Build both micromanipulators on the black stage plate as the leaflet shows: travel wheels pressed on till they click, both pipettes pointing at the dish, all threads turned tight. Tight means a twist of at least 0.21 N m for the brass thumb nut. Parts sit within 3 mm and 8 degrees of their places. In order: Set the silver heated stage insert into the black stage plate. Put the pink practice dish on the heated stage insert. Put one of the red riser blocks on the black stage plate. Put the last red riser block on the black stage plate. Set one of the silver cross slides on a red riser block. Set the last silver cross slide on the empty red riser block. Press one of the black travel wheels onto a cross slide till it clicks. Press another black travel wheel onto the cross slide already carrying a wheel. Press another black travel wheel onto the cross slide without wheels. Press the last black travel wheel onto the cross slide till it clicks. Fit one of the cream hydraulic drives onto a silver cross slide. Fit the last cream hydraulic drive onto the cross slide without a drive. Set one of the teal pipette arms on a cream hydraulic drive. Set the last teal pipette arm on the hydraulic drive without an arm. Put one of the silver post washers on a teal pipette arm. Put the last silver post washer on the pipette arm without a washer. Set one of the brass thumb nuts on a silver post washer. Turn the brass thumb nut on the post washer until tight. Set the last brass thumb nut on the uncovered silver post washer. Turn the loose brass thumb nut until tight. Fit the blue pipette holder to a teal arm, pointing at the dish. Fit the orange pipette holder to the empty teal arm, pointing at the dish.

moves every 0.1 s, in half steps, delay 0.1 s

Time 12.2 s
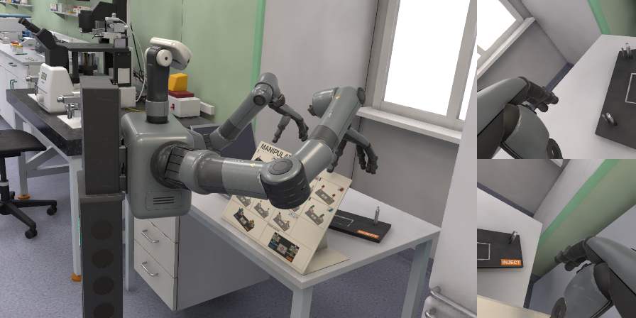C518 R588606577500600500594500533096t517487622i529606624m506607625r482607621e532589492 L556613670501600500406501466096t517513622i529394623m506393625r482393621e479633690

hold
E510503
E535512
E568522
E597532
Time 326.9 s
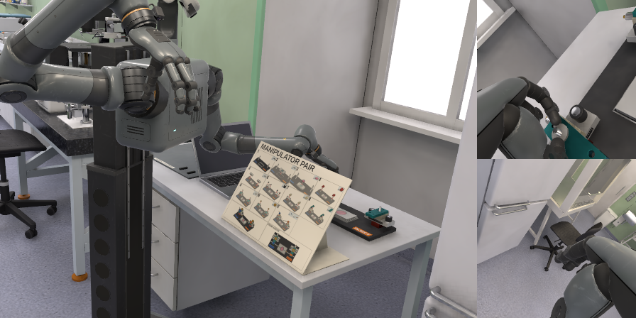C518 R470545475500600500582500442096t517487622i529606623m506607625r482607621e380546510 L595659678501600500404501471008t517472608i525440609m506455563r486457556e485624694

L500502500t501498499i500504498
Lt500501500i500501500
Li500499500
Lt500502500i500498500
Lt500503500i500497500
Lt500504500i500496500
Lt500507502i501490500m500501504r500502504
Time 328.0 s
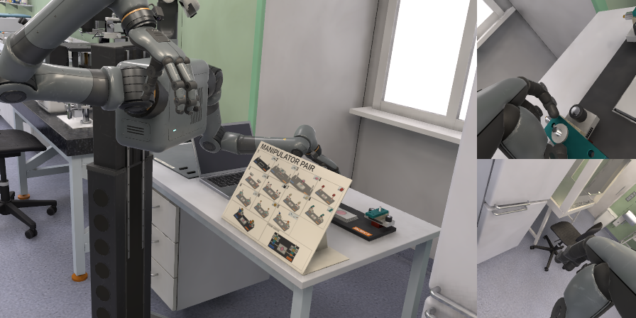C518 R470545475500600500582500442096t517487622i529606623m506607625r482607621e380546510 L595659678501600500404501471022t517480608i526428609m506456570r487458562e485624694

L500472500t501496499i500504499m500500503r500501503
L501450516t500497500i500502500
L500436545500502500500t500503503i501496503
L498434577500504500500t500510505i501488506m500500501r500500501
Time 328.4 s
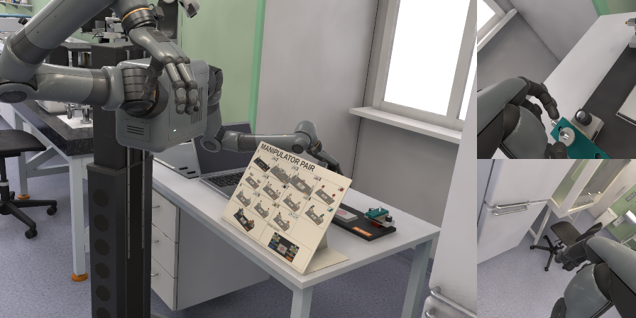C518 R470545475500600500582500442096t517487622i529606623m506607625r482607621e380546510 L595651680501600500404501471017t518477608i526431609m506456574r487460565e485622697

L499444602500506502500t500512506i501487506
L500456616500506502500
L502462620500506500500
L502468620500508500500e495462540
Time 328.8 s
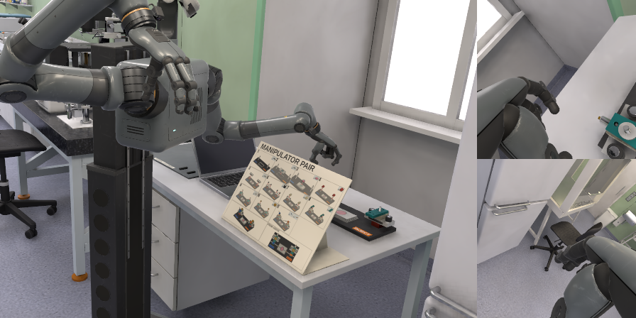C518 R470545475500600500582500442096t517487622i529606623m506607625r482607621e380546510 L595640702500600500403500475036t517489614i527417616m506456575r487460566e484615706

L502472620500508500500t500501500
L503474625500508500500
L505476625500508500500
L507480623500506500500
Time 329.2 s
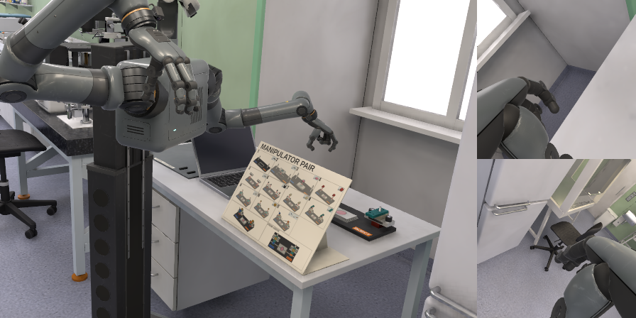C518 R470545475500600500582500442096t517487622i529606623m506607625r482607621e380546510 L595634729500600500402500481037t517490614i527417616m506456575r487460566e486607713

L509482624500506498500
L510486620500506498500
L509492614502504500500
L509498593502504500500
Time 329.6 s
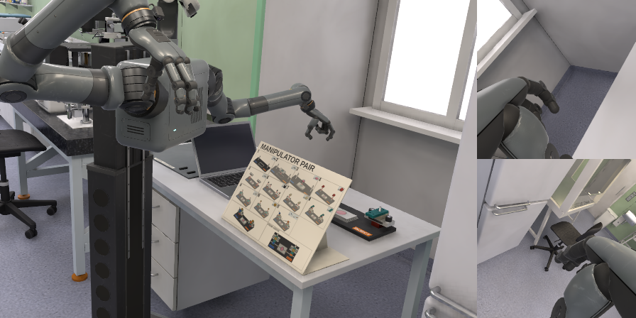C518 R470545475500600500582500442096t517487622i529606623m506607625r482607621e380546510 L597631755500600499401500486038t517491614i527417616m506456575r487460566e495597717

L508504567
L503506537
L501502514
hold
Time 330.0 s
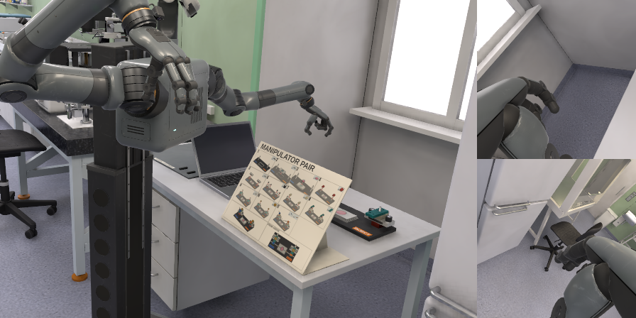C518 R470545475500600500582500442096t517487622i529606623m506607625r482607621e380546510 L598632768500600499401499488038t517491614i527417616m506456575r487460566e501592718

hold
hold
L500502500
hold
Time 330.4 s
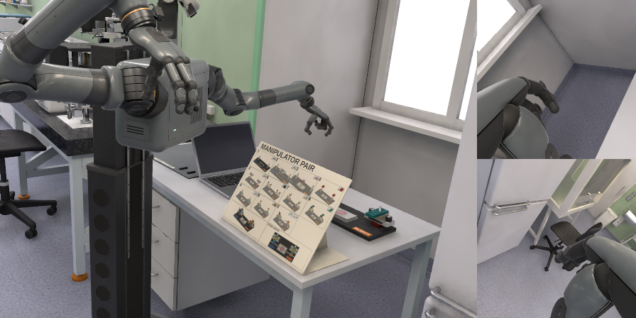C518 R470545475500600500582500442096t517487622i529606623m506607625r482607621e380546510 L598632768500600500401500488038t517491614i527417616m506456575r487460566e501593718

L500502498
L500502498
hold
hold
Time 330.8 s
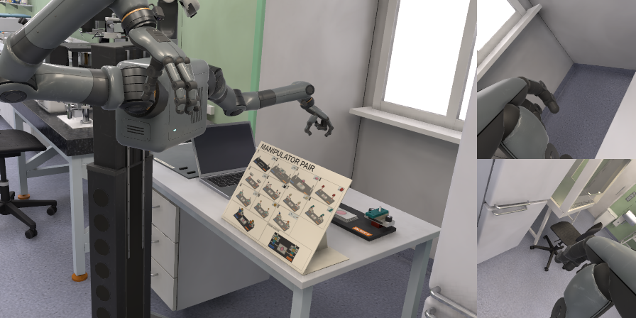C518 R470545475500600500582500442096t517487622i529606623m506607625r482607621e380546510 L598632768500600500401500488038t517491614i527417616m506456575r487460566e501593718

B500500503
B500500512
B500500526
R502500500 L498500502 B500500541
L497502503 B500500553
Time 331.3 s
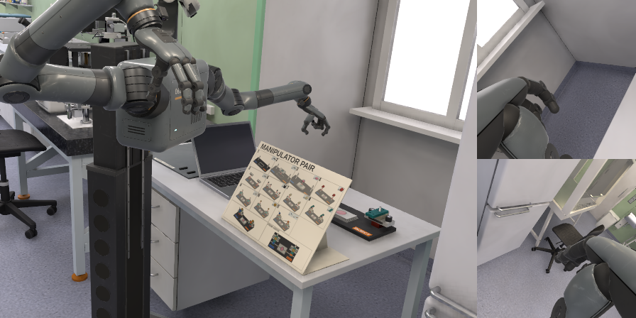C518 R476545476500600500584500446096t517487622i529606623m506607625r482607621e387546506 L591632775499600500402500483038t517491614i527417616m506456575r487460566e494593721

R503500503 L497502503 B500500562
L497500503 B500500568
B500500573
B500500576
